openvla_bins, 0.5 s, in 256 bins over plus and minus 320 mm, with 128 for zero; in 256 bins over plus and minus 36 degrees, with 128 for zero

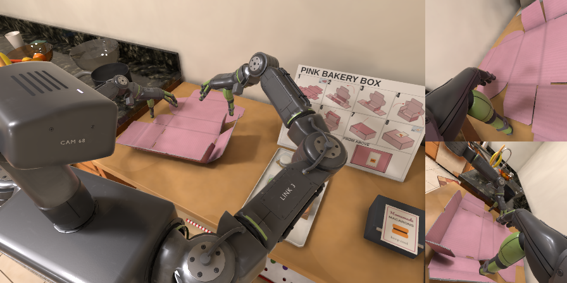R 13 -124 857, -15 62 77, -84 -49 24, 96, tips 15 -12 123, 21 104 125, 4 106 125, -13 106 122, -28 104 102. L -222 -143 1165, 29 62 73, -90 44 -2, 96, tips 15 13 123, 21 -106 124, 4 -107 125, -13 -107 122, -28 -104 102. Base. Camera 714, -7 -72 -69

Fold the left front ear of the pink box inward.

128 128 128 128 128 128 255 128 128 128 128 128 128 128 128 128 128 128 128 128 128 128 145 133 121 128 128 128 255 128 128 128 128 128 128 128 128 128 128 128 128 128 128 128 128 128 128
